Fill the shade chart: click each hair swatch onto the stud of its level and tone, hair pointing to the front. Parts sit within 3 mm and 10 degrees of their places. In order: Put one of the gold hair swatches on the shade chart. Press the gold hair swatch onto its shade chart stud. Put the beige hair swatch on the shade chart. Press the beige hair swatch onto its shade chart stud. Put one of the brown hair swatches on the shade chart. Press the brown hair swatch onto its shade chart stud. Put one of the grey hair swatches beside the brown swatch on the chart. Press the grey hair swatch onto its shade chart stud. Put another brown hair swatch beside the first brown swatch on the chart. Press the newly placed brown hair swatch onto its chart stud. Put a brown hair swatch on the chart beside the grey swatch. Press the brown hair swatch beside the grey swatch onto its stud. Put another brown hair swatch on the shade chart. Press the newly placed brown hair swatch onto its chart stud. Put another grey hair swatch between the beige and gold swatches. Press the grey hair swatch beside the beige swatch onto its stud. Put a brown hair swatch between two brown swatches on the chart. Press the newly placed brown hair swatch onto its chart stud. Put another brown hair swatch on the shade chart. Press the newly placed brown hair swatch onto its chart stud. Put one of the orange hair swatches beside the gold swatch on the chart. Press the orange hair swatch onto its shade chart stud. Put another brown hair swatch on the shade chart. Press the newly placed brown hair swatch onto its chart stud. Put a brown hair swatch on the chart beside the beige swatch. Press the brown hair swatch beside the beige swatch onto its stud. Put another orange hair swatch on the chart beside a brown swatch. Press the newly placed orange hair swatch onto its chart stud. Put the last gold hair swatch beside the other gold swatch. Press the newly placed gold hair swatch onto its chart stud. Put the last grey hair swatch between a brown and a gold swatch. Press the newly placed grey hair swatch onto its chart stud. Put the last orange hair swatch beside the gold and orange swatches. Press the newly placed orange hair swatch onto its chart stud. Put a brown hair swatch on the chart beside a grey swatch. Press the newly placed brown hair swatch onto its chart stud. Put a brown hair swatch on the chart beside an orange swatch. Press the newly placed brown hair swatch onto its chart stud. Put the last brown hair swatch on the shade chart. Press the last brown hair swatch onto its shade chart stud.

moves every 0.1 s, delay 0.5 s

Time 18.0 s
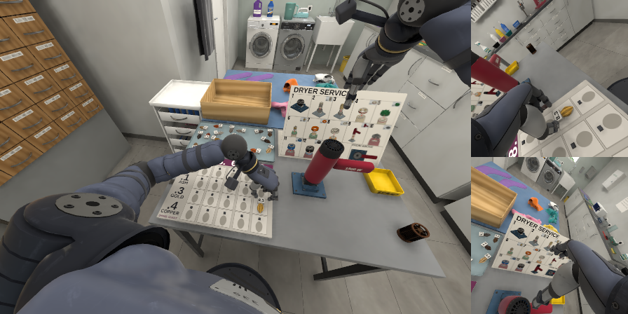C549 R580552354500600500546500589096t515488623i521606624m504606625r487607622l472604602e610538271 L527625316502600496403503524019t515477624i515430625m507456571r490459563l479461557e429603323 E527549

L500511500r500501501l501500501
L499515500r500501501
L500518500
L500520500
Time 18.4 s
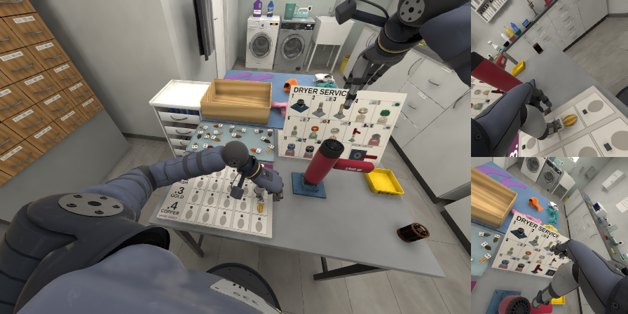C549 R580552354500600500546500589096t515488623i521606624m504606625r487607622l472604602e610538271 L531626314507600499402507516018t515477624i515430625m507457573r490459564l478461558e430606321 E527549

L501501502500500500500t501502502i500498500
hold
L502501501499500498500
L499502499
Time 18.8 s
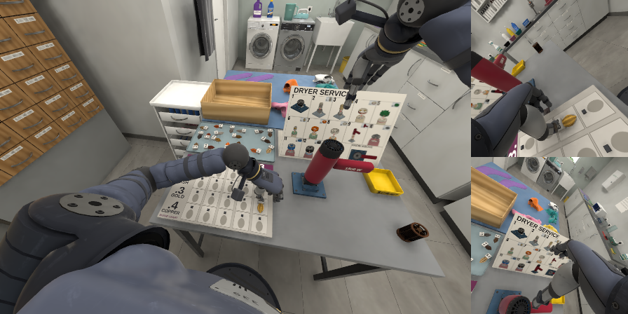C549 R580552354500600500546500589096t515488623i521606624m504606625r487607622l472604602e610538272 L532627315507600500402507516018t515477623i515430625m507457573r490460566l479461559e431607321 E527549

Lt499500500
hold
L500501500t501503500i500498500
L500498500
